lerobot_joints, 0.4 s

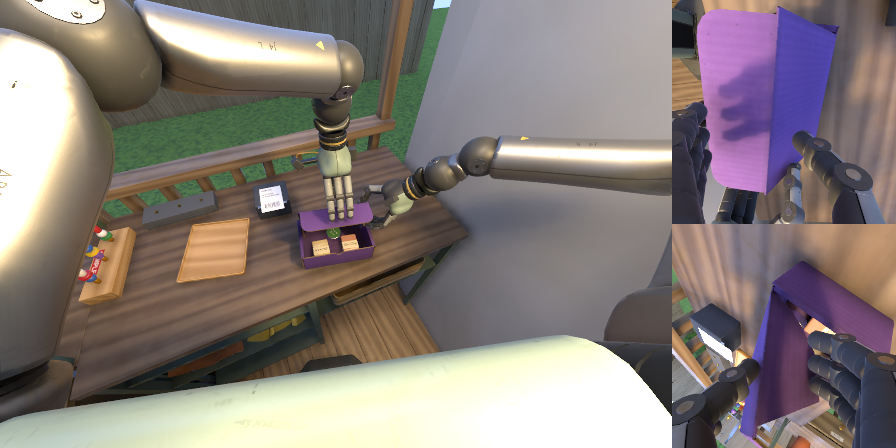R joints 103 60 -119 114 -32 8 -71, 543 -158 146, 25 59 -77, -74 -40 -55, 42, tips 0 -31 145, 23 29 146, 0 29 147, -23 30 146. L joints 117 -6 -120 73 -67 41 -6, 546 -60 224, -10 -1 -100, 99 9 -10, 73, tips 0 17 150, 23 -73 147, 0 -74 147, -23 -74 147. Torso joints 761. Base. Head -7 53. Camera 129 -12 657, 59 -7 -80, -12 -99 0
{"right_j1.pos": 102.6, "right_j2.pos": 60.1, "right_j3.pos": -119.4, "right_j4.pos": 114.0, "right_j5.pos": -32.0, "right_j6.pos": 7.8, "right_j7.pos": -71.2, "right_grip.pos": 33, "right_thumb_x.pos": 0.0, "right_thumb_y.pos": -30.7, "right_thumb_z.pos": 145.0, "right_index_x.pos": 23.0, "right_index_y.pos": 29.4, "right_index_z.pos": 146.3, "right_middle_x.pos": 0.0, "right_middle_y.pos": 29.1, "right_middle_z.pos": 146.6, "right_ring_x.pos": -23.0, "right_ring_y.pos": 29.6, "right_ring_z.pos": 146.4, "left_j1.pos": 117.1, "left_j2.pos": -6.3, "left_j3.pos": -119.9, "left_j4.pos": 72.7, "left_j5.pos": -66.5, "left_j6.pos": 40.6, "left_j7.pos": -5.8, "left_grip.pos": 58, "left_thumb_x.pos": 0.0, "left_thumb_y.pos": 16.9, "left_thumb_z.pos": 150.4, "left_index_x.pos": 23.0, "left_index_y.pos": -73.3, "left_index_z.pos": 146.8, "left_middle_x.pos": 0.0, "left_middle_y.pos": -73.8, "left_middle_z.pos": 147.0, "left_ring_x.pos": -23.0, "left_ring_y.pos": -74.2, "left_ring_z.pos": 146.9, "t1.pos": 761.1, "forward.pos": 0.0, "left.pos": 0.0, "turn_left.pos": 0.0, "pan.pos": -7.2, "tilt.pos": 53.0}

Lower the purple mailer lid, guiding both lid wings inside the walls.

{"right_j1.pos": 102.6, "right_j2.pos": 60.1, "right_j3.pos": -119.4, "right_j4.pos": 114.0, "right_j5.pos": -32.0, "right_j6.pos": 7.8, "right_j7.pos": -71.1, "right_grip.pos": 32, "right_thumb_x.pos": 0.0, "right_thumb_y.pos": -29.3, "right_thumb_z.pos": 144.9, "right_index_x.pos": 23.0, "right_index_y.pos": 29.7, "right_index_z.pos": 146.3, "right_middle_x.pos": 0.0, "right_middle_y.pos": 29.1, "right_middle_z.pos": 146.7, "right_ring_x.pos": -23.0, "right_ring_y.pos": 29.1, "right_ring_z.pos": 146.2, "left_j1.pos": 117.2, "left_j2.pos": -6.1, "left_j3.pos": -119.9, "left_j4.pos": 72.7, "left_j5.pos": -66.6, "left_j6.pos": 40.6, "left_j7.pos": -6.0, "left_grip.pos": 51, "left_thumb_x.pos": 0.0, "left_thumb_y.pos": 7.7, "left_thumb_z.pos": 144.7, "left_index_x.pos": 23.0, "left_index_y.pos": -73.6, "left_index_z.pos": 146.7, "left_middle_x.pos": 0.0, "left_middle_y.pos": -73.7, "left_middle_z.pos": 147.0, "left_ring_x.pos": -23.0, "left_ring_y.pos": -74.1, "left_ring_z.pos": 147.0, "t1.pos": 761.1, "forward.pos": 0.0, "left.pos": 0.1, "turn_left.pos": 0.0, "pan.pos": -7.3, "tilt.pos": 53.1}
